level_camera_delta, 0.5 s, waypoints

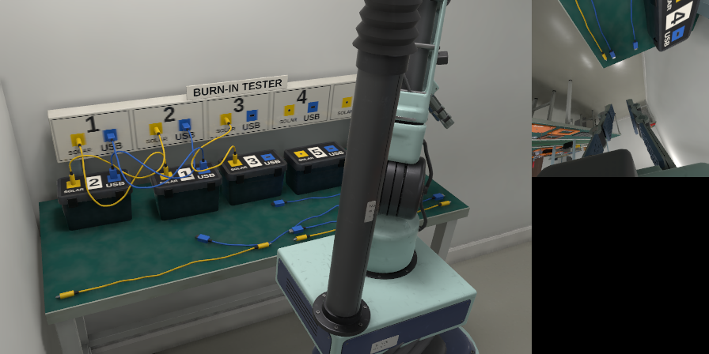R 473 513 1172, 67 70 25, -29 -7 95, 30. Camera 795, 2 52 85, 100 -4 0

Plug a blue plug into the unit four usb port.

R470586555502468476500
